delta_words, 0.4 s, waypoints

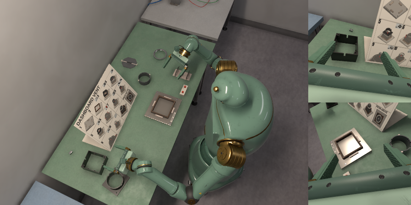R 52 1228 900, -59 57 -57, -70 0 72, 110. L -278 1266 385, -86 34 38, 41 -1 91, 110. Base. Camera 1406, -4 87 49, 100 4 0

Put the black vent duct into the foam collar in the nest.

R right 0 L left 89 down 59 near 13 tipnear 5 ccw 6 tipright 12 open 1 B500500500
